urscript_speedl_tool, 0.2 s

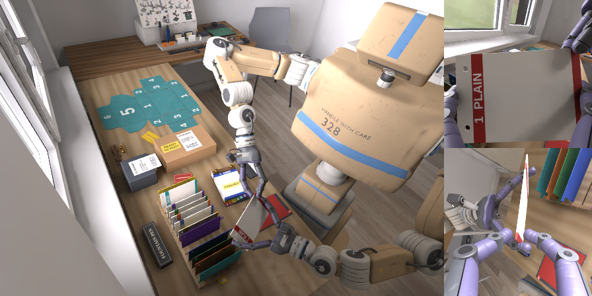R 145 668 452, 21 70 -68, -58 65 49, 14, tips 0 -16 146, 0 15 146. L 131 729 394, -81 15 56, 52 -25 82, 126, tips 0 80 142, 0 -80 142. Base. Camera 914, 5 72 69, 100 -7 0

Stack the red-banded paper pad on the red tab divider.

speedl(in_tool([0.006, 0.006, -0.069, 0.00, 0.00, 0.00]), a=5) # right
rq_move(227) # right
set_thumb([0.000, 0.000, 0.000]) # right
set_index([0.000, 0.000, 0.000]) # right
speedl(in_tool([-0.011, 0.010, -0.002, -0.02, -0.09, 0.01]), a=5) # left
rq_move(0) # left
set_thumb([0.000, 0.000, 0.000]) # left
set_index([0.000, 0.000, 0.000]) # left
set_base([0.000, 0.000, 0.00])
